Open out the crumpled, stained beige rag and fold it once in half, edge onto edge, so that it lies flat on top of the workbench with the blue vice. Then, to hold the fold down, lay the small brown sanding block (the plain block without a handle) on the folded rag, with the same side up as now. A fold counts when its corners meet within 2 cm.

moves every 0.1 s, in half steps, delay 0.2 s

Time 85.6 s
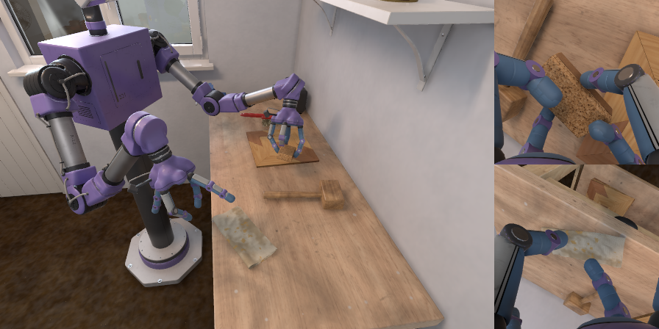C538 R462648379538590478529511595038t500471679i644500659m500529679r354500657 L541661470488589456405502530056t500520677i534500632m499444686r465500632

L486530447514498500500
L487528455512500498500
L489524465510500497500
L490522473508500497500
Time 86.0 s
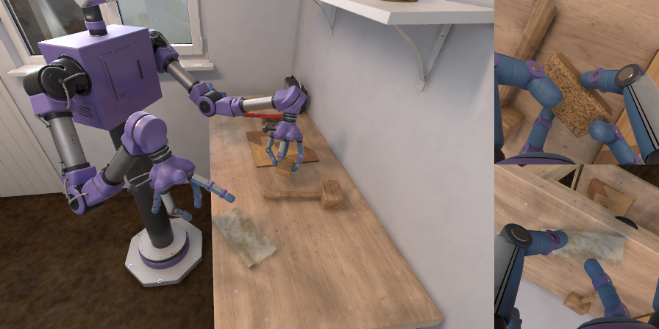C538 R462648379538590478529511595038t500471679i644500659m500529679r354500657 L539669459488593465404498529056t500520677i534500632m499444686r465500632

L493524483506500499500
L497528490504500499500
L500528498
L500526500
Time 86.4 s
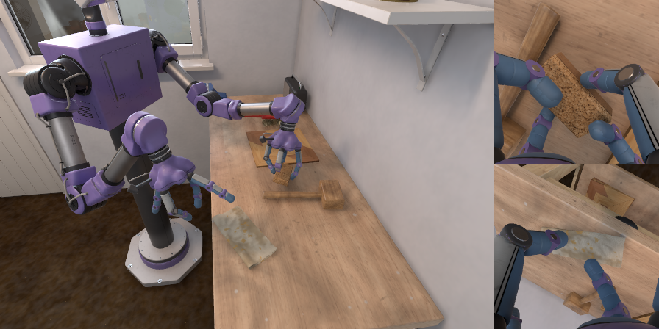C538 R462648379538590478529511595038t500471679i644500659m500529679r354500657 L537674454488595471404497529056t500520677i534500632m499444686r465500632

L500522500
L500520500
L500512500
L500508502
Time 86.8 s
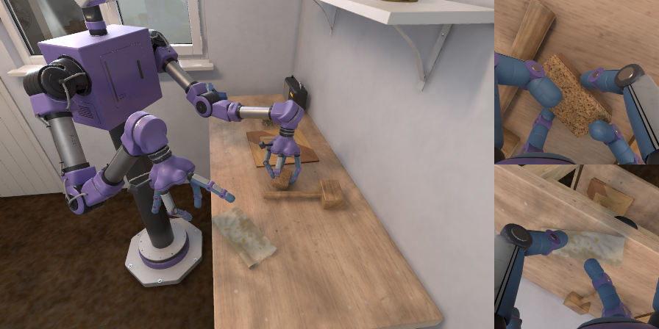C538 R462648379538590478529511595038t500471679i644500659m500529679r354500657 L537679453489595471404497529056t500520677i534500632m499444686r465500632

Lt500503498
L500506500t500506499
Lt500508500
Lt500499497m498514497r500500501
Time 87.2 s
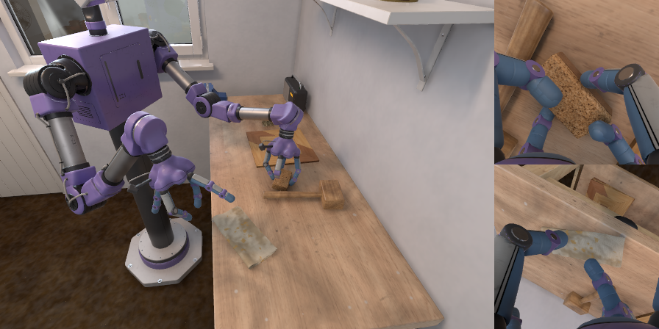C538 R462648379538590478529511595038t500471679i644500659m500529679r354500657 L537681453489595471404498529057t500524678i534500632m501447685r465500632

Lt500510499m500488501
Lt500510498m501489501
Lt500511499m501488501
Lt500513500m501488500
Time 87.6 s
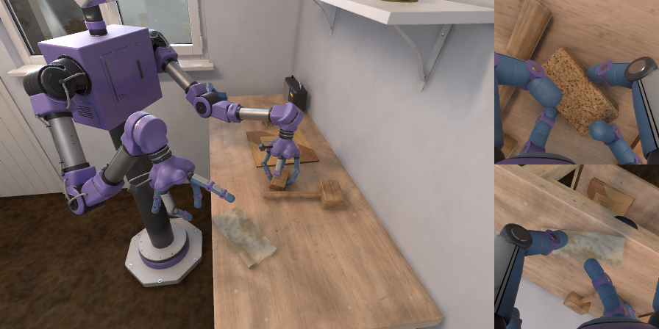C538 R462648379538590478529511595038t500471679i644500659m500529679r354500657 L537681453489595471404498529063t500535677i534500632m501452684r465500633

Lt500517501m499488500
Lt500519502m498488500
Lt500514501m497488500
Lm496490500
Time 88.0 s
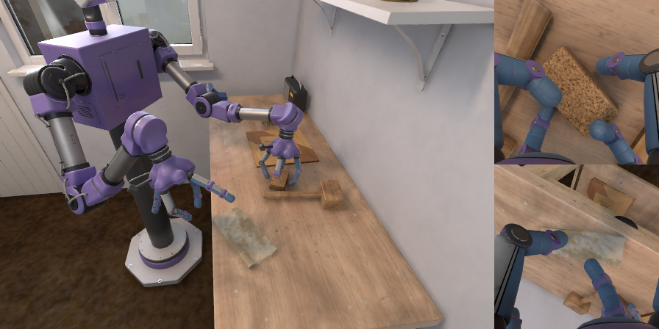C538 R462648379538590478529511595038t500471679i644500659m500529679r354500657 L537681453489595471404498529094t500553678i534500632m502439684r465500633

Lt500504500m496494500
Lt500503501m497501500
Lm498509500
Lm500511500
